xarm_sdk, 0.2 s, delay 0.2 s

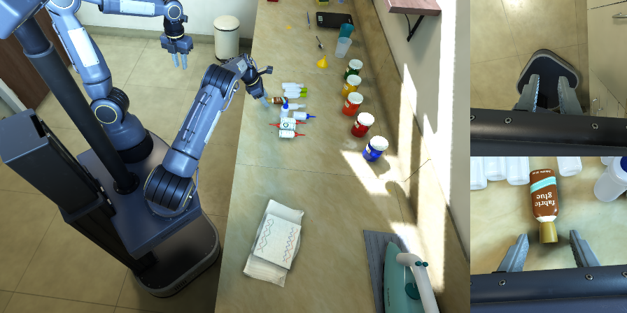R 662 29 859, 42 -32 -85, -60 -80 1, 56. L 379 253 1039, 0 -1 -100, 50 -87 1, 26. Camera -21 -589 1706, 36 44 -82, 79 -62 2
right.set_servo_cartesian([662.2, 28.5, 859.4, 179.6, -32.1, -36.3])
right.set_gripper_position(432)
left.set_servo_cartesian([379.2, 253.1, 1039.0, 179.6, 0.1, 29.8])
left.set_gripper_position(199)

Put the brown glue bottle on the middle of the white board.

right.set_servo_cartesian([685.3, 10.2, 858.9, 179.8, -32.2, -36.4])
left.set_servo_cartesian([379.2, 252.9, 1039.1, 179.7, 0.0, 29.8])
